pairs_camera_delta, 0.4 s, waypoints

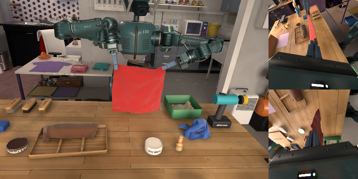R -91 -110 927, 12 96 23, -3 -23 97, 2. L 152 -110 938, -91 39 16, 19 4 98, 2. Base. Camera 604, 6 -90 -43

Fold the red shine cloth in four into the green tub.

R: position x=-2 y=+5 z=+2 rotation rx=-0.2 ry=-0.4 rz=+0.8 grip=-1 | L: position x=-1 y=+8 z=+3 rotation rx=-0.1 ry=-0.1 rz=+0.0 grip=-2 | base forward=+0 left=+0 turn_left=+0.0
